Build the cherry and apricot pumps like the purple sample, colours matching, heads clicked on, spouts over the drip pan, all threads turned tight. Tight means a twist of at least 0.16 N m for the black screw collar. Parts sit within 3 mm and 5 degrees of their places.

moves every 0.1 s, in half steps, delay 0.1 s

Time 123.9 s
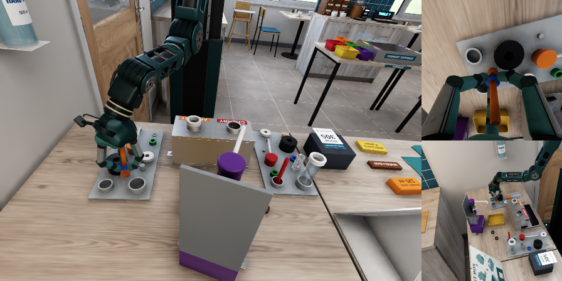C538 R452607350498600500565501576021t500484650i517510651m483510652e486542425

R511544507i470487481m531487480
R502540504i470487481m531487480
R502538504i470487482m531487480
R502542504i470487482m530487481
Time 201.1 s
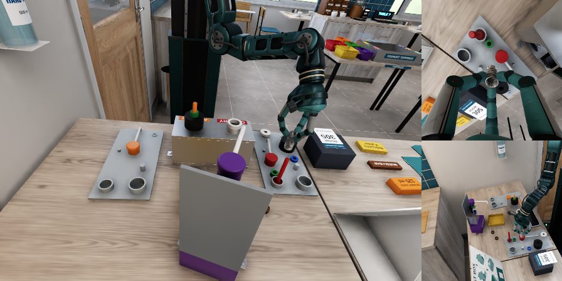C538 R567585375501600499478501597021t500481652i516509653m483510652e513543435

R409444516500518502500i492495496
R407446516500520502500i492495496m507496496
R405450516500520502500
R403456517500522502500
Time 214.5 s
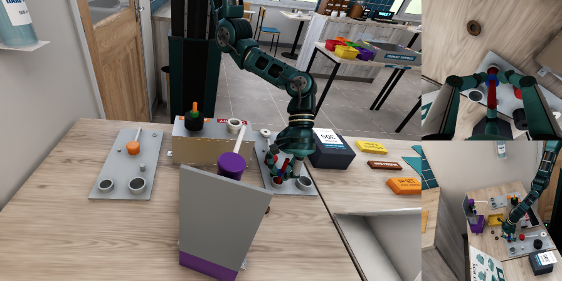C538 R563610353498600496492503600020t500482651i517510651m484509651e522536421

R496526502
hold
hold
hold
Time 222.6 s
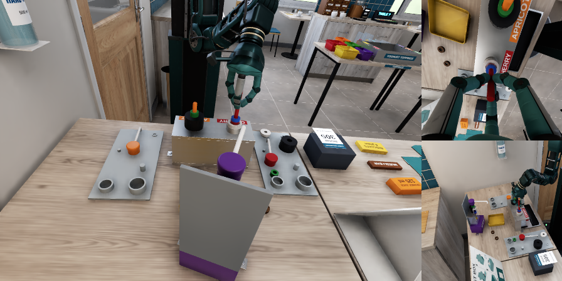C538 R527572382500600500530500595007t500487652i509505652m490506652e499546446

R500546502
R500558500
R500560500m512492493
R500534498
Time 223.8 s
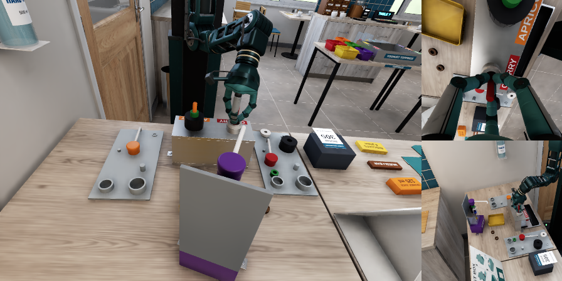C538 R527583382500600500530500595009t500486652i510506653m489506652e496546450

R500500500t500498499i502501499m498501499
R500494500t500497499i502501499m498501499
R500472500t500492500i509505500m492504500
R502446502500498500500t500487501i513508501m488507501
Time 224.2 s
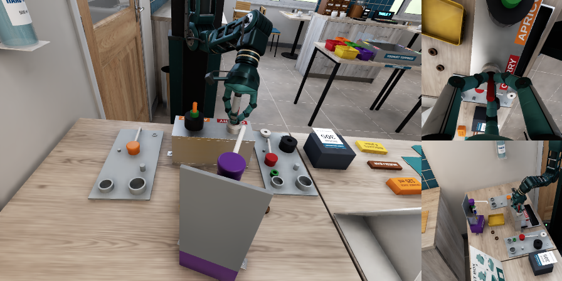C538 R527583382500600500530500595013t500484652i511507652m488507652e496546450

R513426509500488500500t500483501i517510501m484509501
R529422523500476500500t500488500
R553456542500456500500
R573502560502442502500
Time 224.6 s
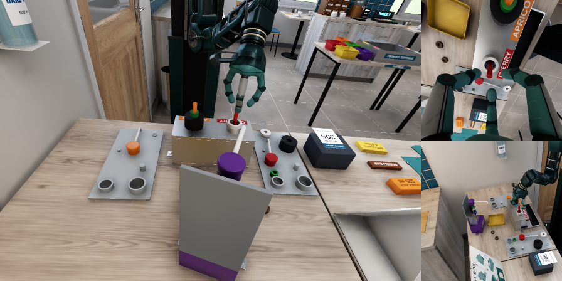C538 R530570384500600499522501597047t500467653i527516653m473516653e499546447

R582538565502434502500
R582554565502434500500
R575566562502438498500
R571574557502442498500
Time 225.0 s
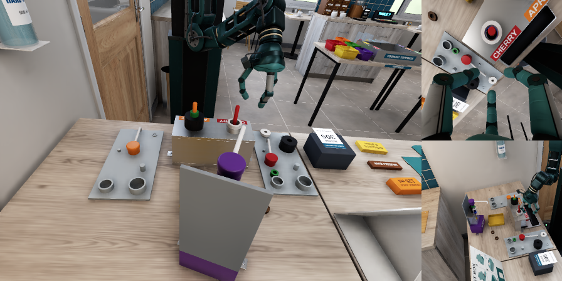C538 R547576399499600500473500596053t500465652i530517653m470517653e495546452

R564584551500446498500
R560590548500448498500
R549598541502456498500
R540598532502464498500
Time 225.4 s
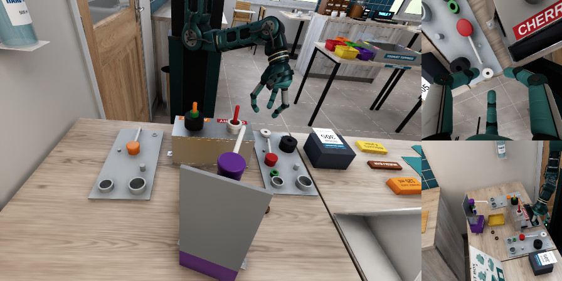C538 R559590408499600499442500582053t500465652i530517653m470517653e493546453

R524588519502476498500
R511568509500486498500
R502540502
hold
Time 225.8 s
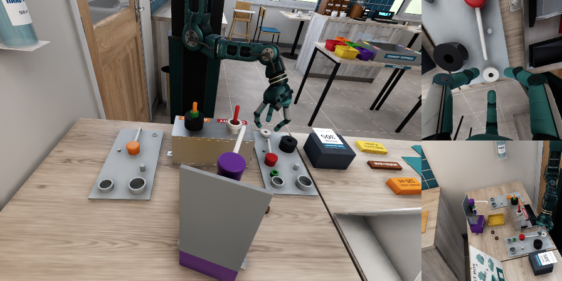C538 R565608412499600500428499569053t500465652i530517653m470517653e493546453

R500502500
hold
R500500502500502498500
R503500512502518500500
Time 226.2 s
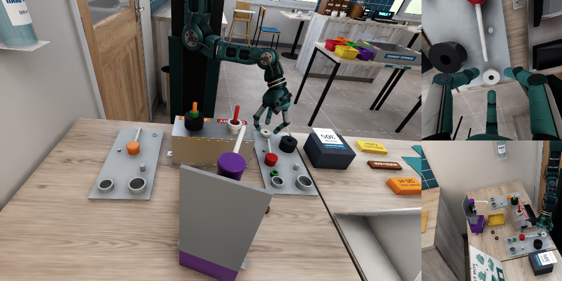C538 R565609412500600500427500569053t500465652i530517653m470517653e493546453

R506498519502534500500
R506498515500528500500
hold
hold
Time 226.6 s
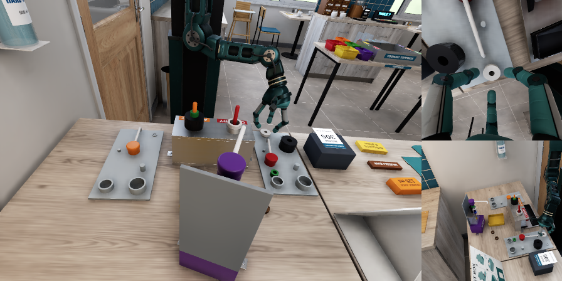C538 R566609415500600500440500580053t500465652i530517653m470517653e494546452

R500500500500500500500
hold
hold
R500512500
R502526500
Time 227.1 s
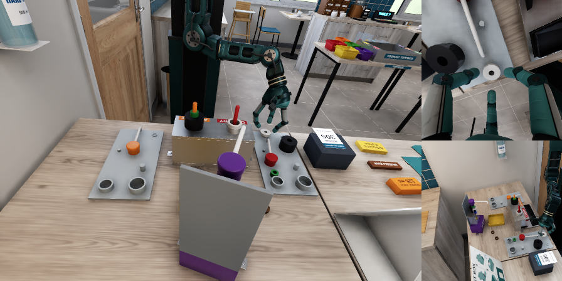C538 R566610415500600500440500580053t500465652i530517653m470517653e494546452

R502536500
R500538500
R500526500
R500510500
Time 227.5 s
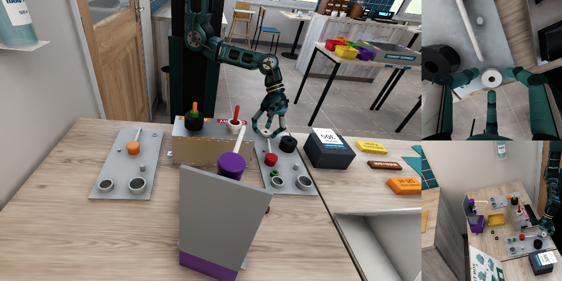C538 R566617415500600500440500580053t500465652i530517653m470517653e495546452

hold
hold
Rt500504500i495497500m505497500
hold
Rt500504500i495497500
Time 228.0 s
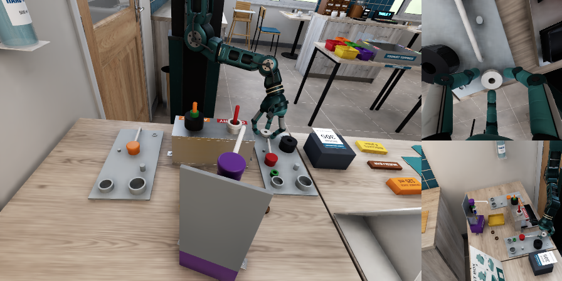C538 R566617415500600500440500580048t500467652i528516653m472516653e495546452

Rt500504501i495497500m505497500
Rt500504501i495497500m505497500
Rt500505500i495497500m505497500
Ri499499499m501500499
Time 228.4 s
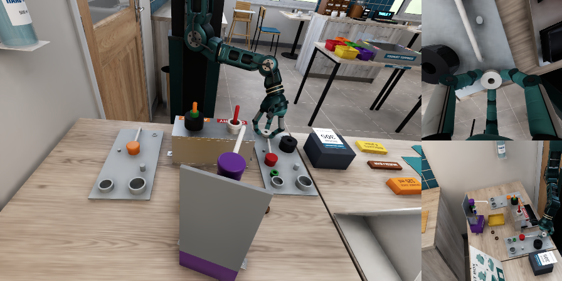C538 R566617415500600500440500580037t500472653i523513653m477513653e495546452

Rt500507497i492495496m508495496
Rt500512495i484491492m515491492
Rt500516493i479488489m521488490
R498486498m520489490
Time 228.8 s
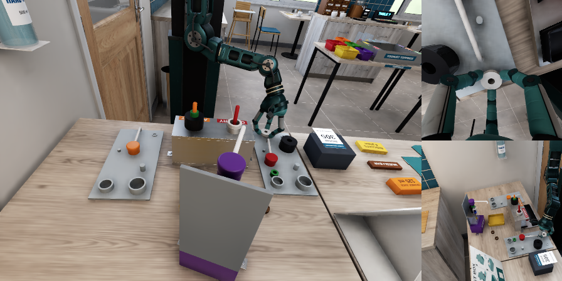C538 R566617415500600500440500580035t500473652i522513652m478513652e495546452

R498464496i480489490
R487440487500506500500
R469424473500514500500
R454418463500522500500
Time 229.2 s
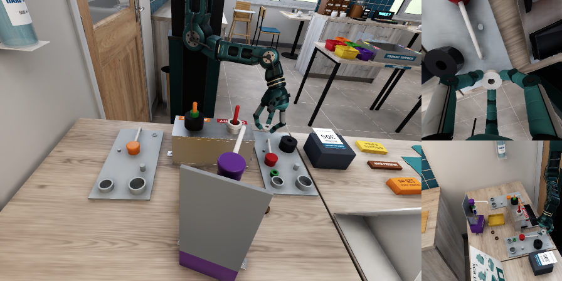C538 R564608413500600500442500582034t500474652i522512652m479512652e493546452

R449416455500524500500
R447418454500526502500
R444418452500528502500
R444420452500528502500
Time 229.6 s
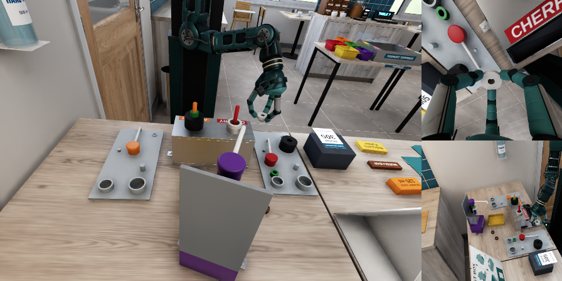C538 R553591405501600500458500591034t500474652i522512652m479512652e490546454

R442420450500530502500
R440422448500530502500
R440424446498532502500
R440430444498532502500
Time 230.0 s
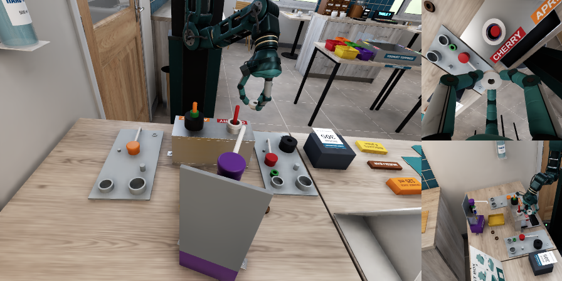C538 R541575394501600500478500598034t500474652i522512652m479512652e494546453

R437436443500532502500
R444458450500528502500
R458488462500522502500
R475508477500512502500
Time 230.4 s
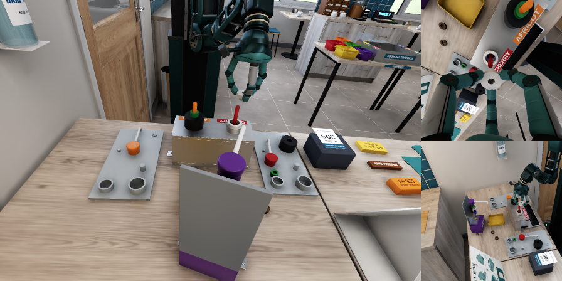C538 R529564384500600500499500600034t500474652i522512652m479512652e499546446

hold
R498502498498502500500
hold
hold
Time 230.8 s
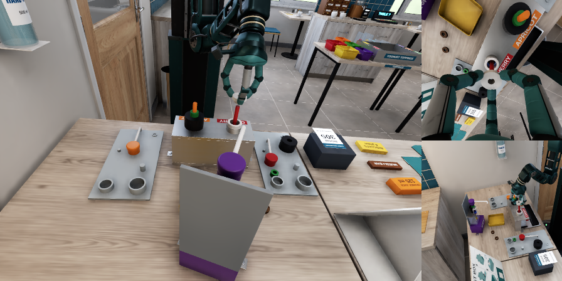C538 R527565382500600500503500600034t500474652i522512652m479512652e499546445

R502508500t500522490i472485484m527485484
R502518502t500525488i469483481m530483481
R500522502i469483480m531483480
R500524502t500525487i469483480
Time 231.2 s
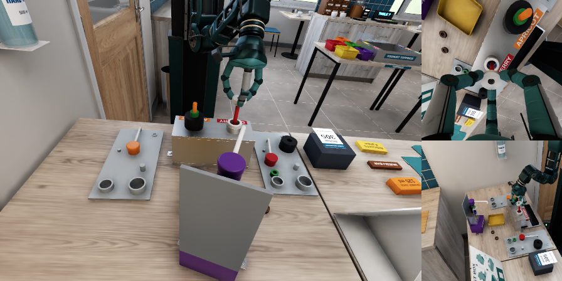C538 R527567382500600500503500600033t500474652i521512652m479512652e499546446

R500536500i469483480
R502550500
R502558500
R500560500
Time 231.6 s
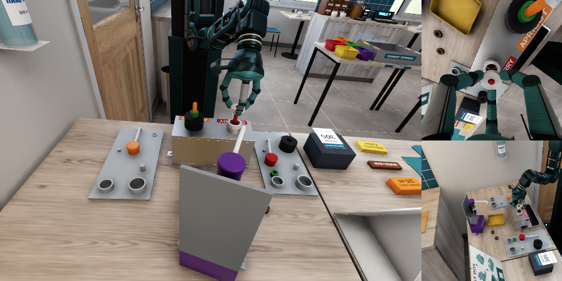C538 R527576382500600500503500600033t500475652i521512652m479512652e497546449

R500548500
R498536500
R498524502
R498522504
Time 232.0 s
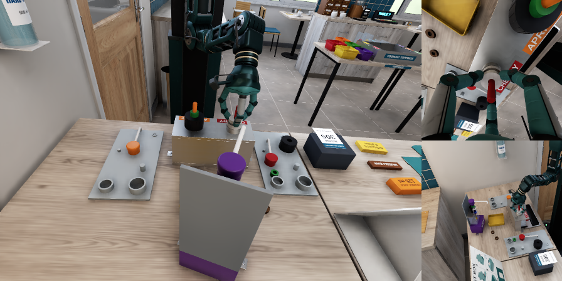C538 R527584382500600499503501600033t500475652i521512652m479512651e494546453

R497528506t500524488i469483480m531483481
R497534506
hold
R499528506t500525488i471483484
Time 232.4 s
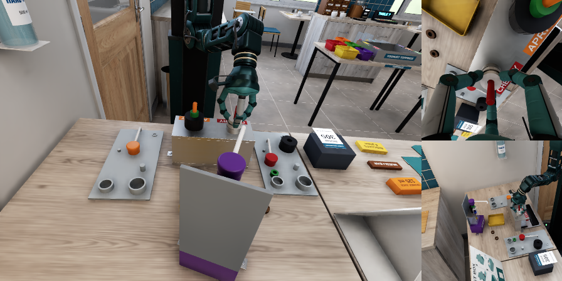C538 R527585382500600498503502600033t500474652i520512649m479512651e494546454

R500516502
R502506500
R502504500
R500504500
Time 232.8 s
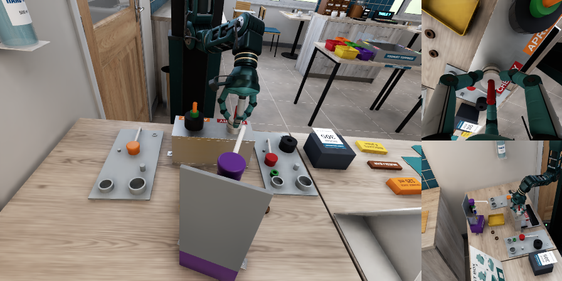C538 R527585382500600500503500600033t500474652i521512650m479512652e494547453

hold
Ri469482481
Rt500519492i476486487m524486487
Rt500507498i491495497m509495497
R500502500t500499500i500500501m500500501
Rt500499500i501500500m499500500
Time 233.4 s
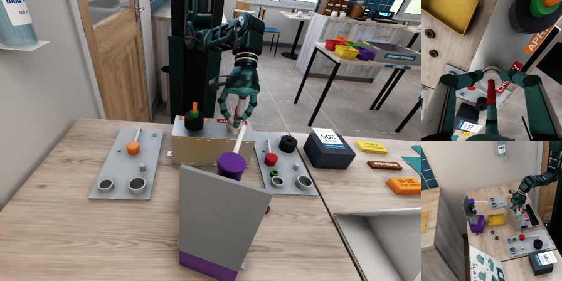C538 R527585382500600499503501600035t500473652i522512651m478513652e494546453

R500502500t500499499i501501499m499501499
Rt500498499i501501499m499501499
R500496500t500498500
R500482500m499501500
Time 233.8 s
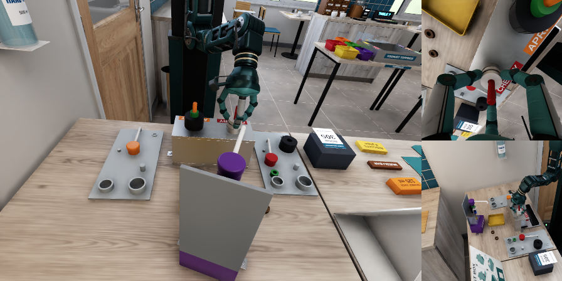C538 R527585382500600500503500600039t500471651i524514651m476514652e494546453

R500468500t500501500
R500474498t500501500i501500500m498501500
Rt500499500i502501501m498501500
Ri503501501
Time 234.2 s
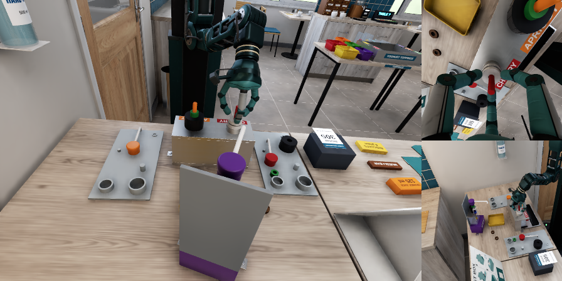C538 R527580382500600500503500600041t500471652i524514651m475515652e495546452

Rt500498501
Rt500501501i499500501m501499501
Rt500507501i494497501m506496501
Rt500512500i491495500m510494500
Rt500503499i497498499m504498499
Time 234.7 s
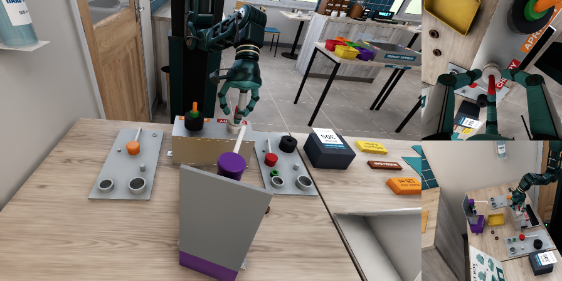C538 R527580382500600500503500600041t500471653i525514652m475514653e495546452

Rt500511495i486492493m514492493
Rt500503500i497498500m503498500
Rt500506498i494496498m507496497
Rt500512495i487492493m514492492
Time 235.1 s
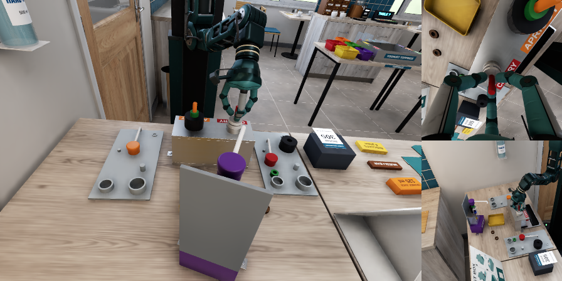C538 R527580382500600500503500600017t500482651i514508650m486508650e495546452

Rt500498501i503502502m497501502
Rt500504499i495497498m505497498
Rt500510495i486492492m514492492
Rt500514493i483490489m517490489
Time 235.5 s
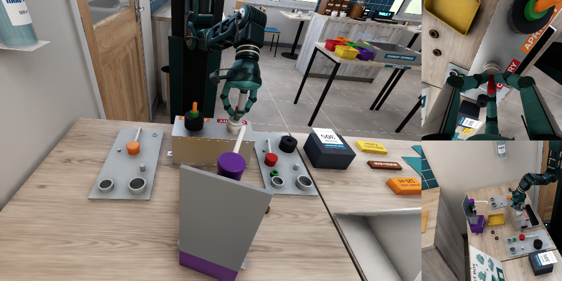C538 R527580382500600500503500600012t500485650i512507650m489506650e495546452

Rt500509496i488493493m512493493
R500502500t500506498i492496496m507496496
R500504500t500503499i496497498m504497498
Rt500501500i498499500m502499500
Rt500500501i500500501m500500501
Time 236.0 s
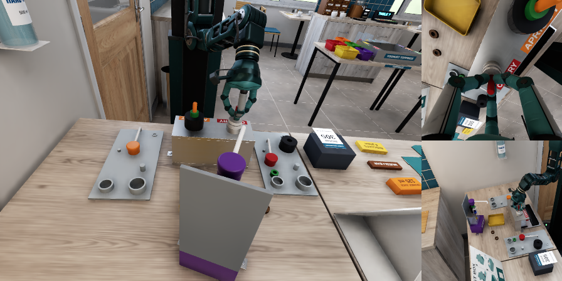C538 R527581382500600500503500600007t500487650i510506649m491505649e495546452

Rt500499501i501501501m499500501
Rt500499501i502501501m498501501
R500504500t500498500i503501501m497501501
R500506502t500499500i501501501m499501501
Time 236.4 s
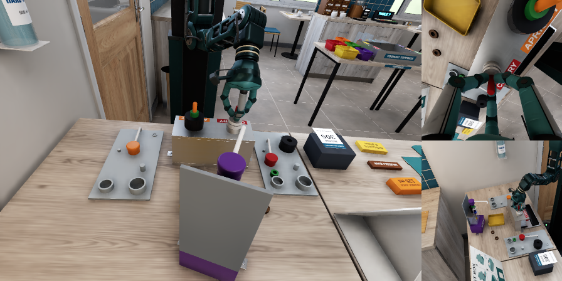C538 R527581382500600500503500600011t500485651i512507650m489506650e495546452

R498510502t500498501i501501501m498501501
R498514502t500497501i503502501m496502501
R500500500i504502502
Ri505503502m496502501
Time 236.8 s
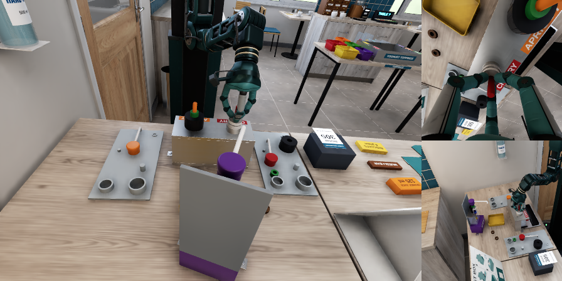C538 R527582382500600499503501600014t500484651i513507650m487508651e495546453

Rt500498501i505503502
Ri503502502
hold
hold
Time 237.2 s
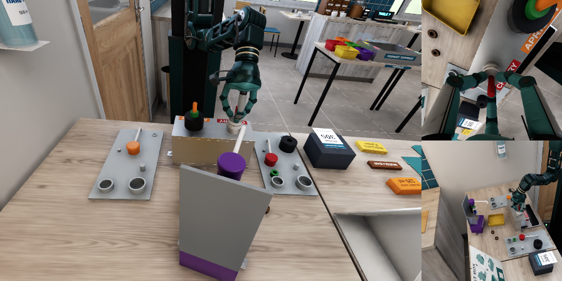C538 R527581382500600500503500600020t500481653i515509652m484509652e495546452

R500506500t500501500i503502502
R498512502
R498516502
R498522504i504502502
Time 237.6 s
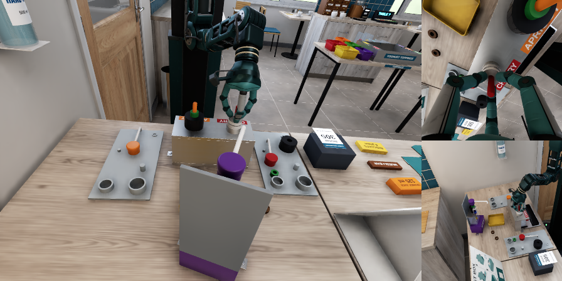C538 R527582382500600499503501600020t500481653i515509652m484509652e494546453

R498526504m500500501
R498528504
R498528504t500499500
R497530506i505503503
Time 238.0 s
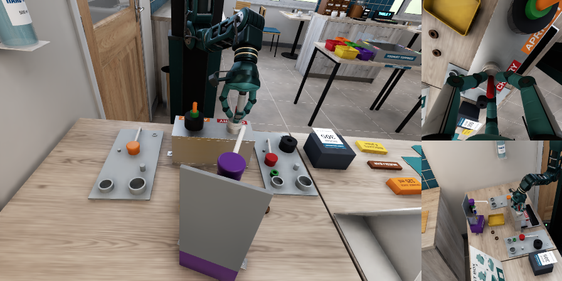C538 R527582382501600498503502600019t500482652i515509652m484509652e494546453

hold
Rt500501500i502501501m501500500
Rt500506498i494497498m507496497
Rt500511495i487493493m513492493
Rt500515493i481489489m518489489
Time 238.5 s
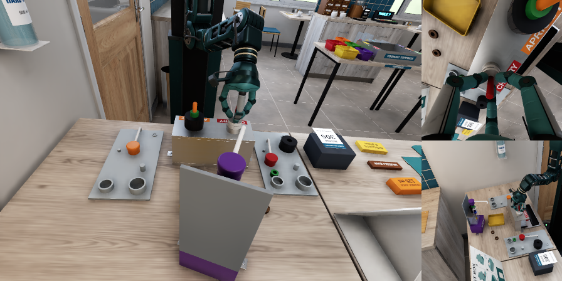C538 R527583382501600498503502600013t500485650i513507650m488507650e494546453

Rt500509497i488493494m512493494
R502500498500500500500t500508497i488493494m512493494
R502504500502500500500
R500508502504500502500t500508497i490494494m510494494
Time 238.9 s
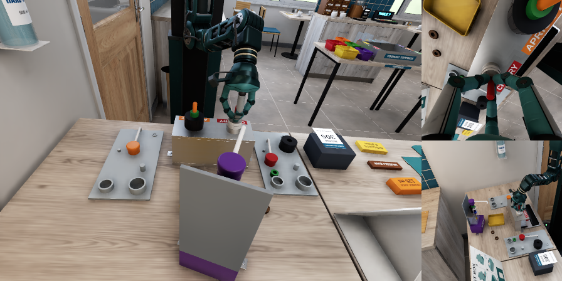C538 R527583382501600497503503600007t500487649i509505649m490506649e494547454

R498506504t500504499i494497497m506497497
R500500502t500501500i498499499m503498499
R500498502t500500501i500500499m501500500
R500498500t500499500i501501500m499501500
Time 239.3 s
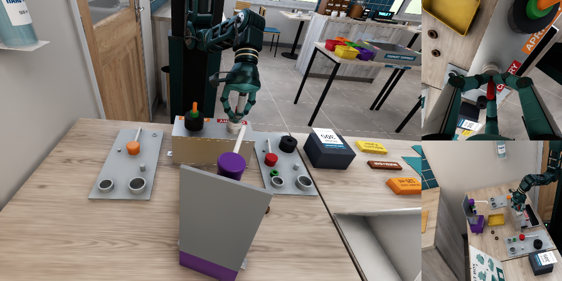C538 R527582382500600499503501600008t500486650i510506650m489506650e494547453

Rt500498501i502501501m498501501
Rt500500501
Rt500499501
Rt500495501i504502501m496502501
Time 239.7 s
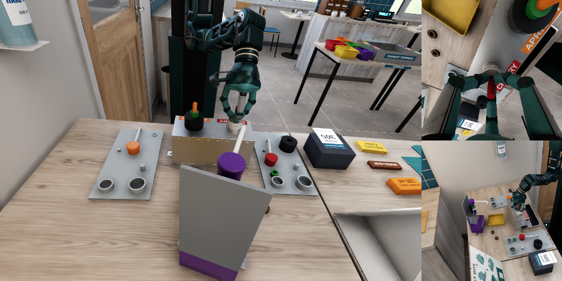C538 R527582382500600499503501600012t500485651i512507650m488507651e494546453

R500502500t500485502i513508503m487507502
Rt500475501i522513502m478513502
Rt500476501i522512501m478513501
Ri516509500m484509500
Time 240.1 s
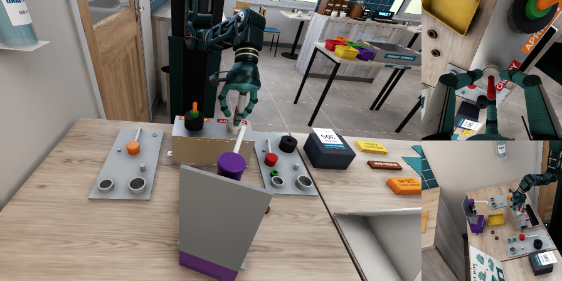C538 R527582382500600499503501600055t500463653i530518653m469518653e494546453

R500500500
R500484500m498501500
R500462500i501500500
R500434498
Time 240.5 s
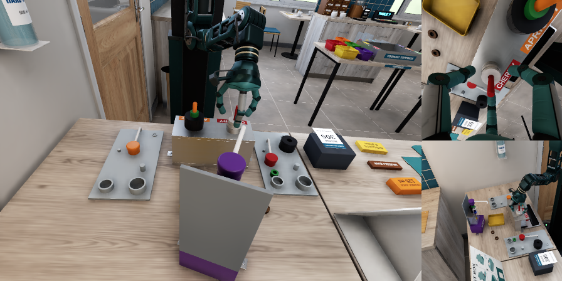C538 R527580382500600499503501600070t500457653i538522653m462522653e495546453

R502414498
R523438506502492500500
R558492518502480500500
R581536525502472502500
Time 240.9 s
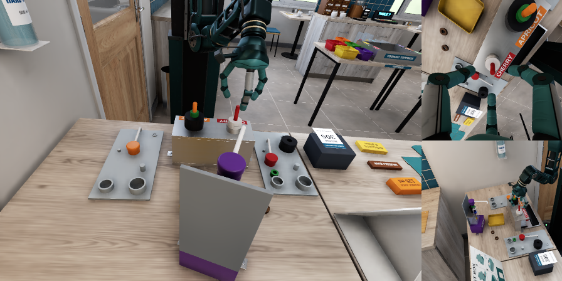C538 R530567383500600500499500600070t500457653i538522653m463522653e499546446

R589554526500470500500
R587558525500472498500
R585560525500474498500
R585562525500476498500
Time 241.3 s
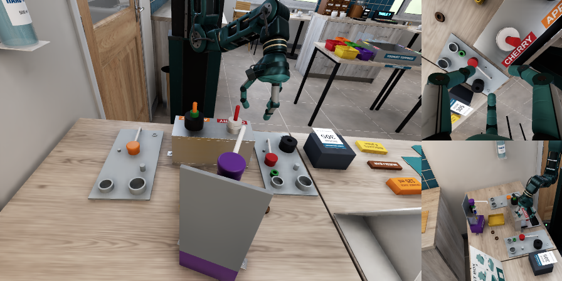C538 R548578388500600500479500598070t500457653i538522653m463522653e500546447

R583562525502478498500
R583562523502480498500
R583562523500480498500
R581562523500482498500
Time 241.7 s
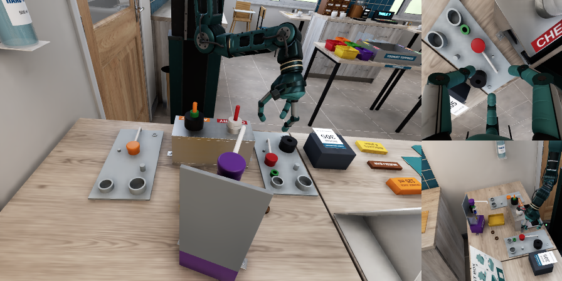C538 R566591393500600501464499593070t500457653i538522653m463522653e504546445

R579560522500484500500
R568550519500486498500
R552538516500490498500
R529524511500494498500
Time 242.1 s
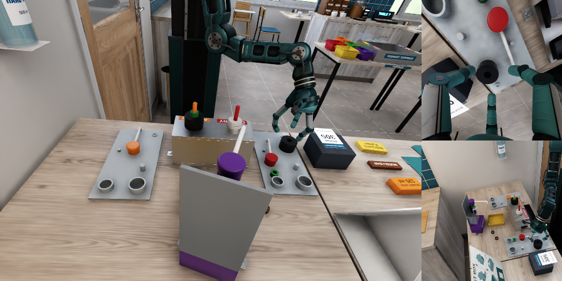C538 R581602397499600500454499589070t500457653i538522653m463522653e513544442

R512510503
hold
hold
R500502500
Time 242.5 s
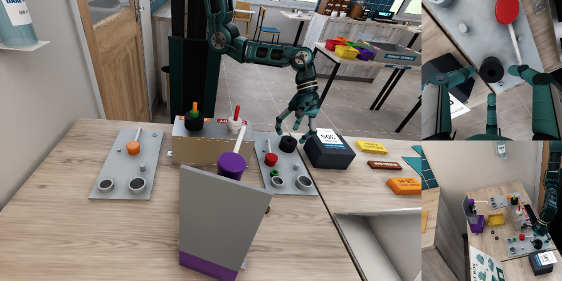C538 R583604398500600500452500588070t500457653i538522653m463522653e516543442

R500516500
R500530500
R498536498
R500534498
